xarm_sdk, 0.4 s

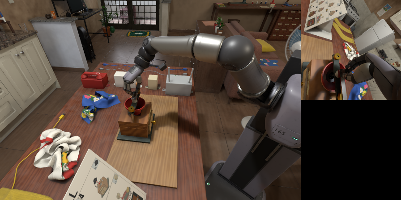R 387 -528 1097, 1 -1 -100, 97 -23 1, 11, tips 12 25 105, 19 50 105, 5 49 106, -8 36 47. Base. Camera 713 -104 1501, -54 -54 -65, -70 72 -1
arm.set_servo_cartesian([386.7, -527.7, 1096.7, 179.6, 0.2, 76.8])
arm.set_gripper_position(118)
arm.move_thumb(12.1, 25.3, 104.8)
arm.move_index(19.5, 49.6, 105.4)
arm.move_middle(4.9, 48.7, 105.9)
arm.move_ring(-8.3, 35.8, 46.8)
base.move(0.0, 0.0, 0.0)

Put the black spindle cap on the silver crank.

arm.set_servo_cartesian([387.3, -527.4, 1087.0, 179.6, 0.3, 76.7])
arm.set_gripper_position(0)
arm.move_thumb(12.4, 35.6, 102.0)
arm.move_index(18.8, 45.6, 104.1)
arm.move_middle(4.7, 42.4, 103.2)
arm.move_ring(-8.3, 35.9, 46.7)
